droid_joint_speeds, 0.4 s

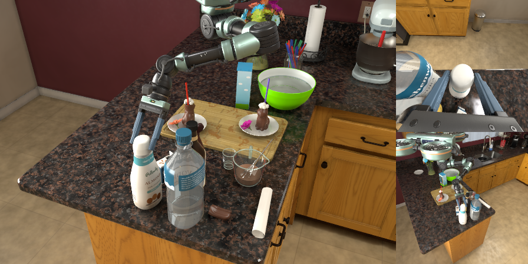R joints -9 101 101 123 127 60 -78, 372 -385 238, 40 -50 -77, -78 -63 0, 56. Torso joints 745. Camera 1292 -585 921, -76 31 -57, 38 92 0

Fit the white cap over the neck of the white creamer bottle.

[0.02, -0.05, 0.05, -0.02, 0.07, 0.00, -0.02, 0.36, 0.000]
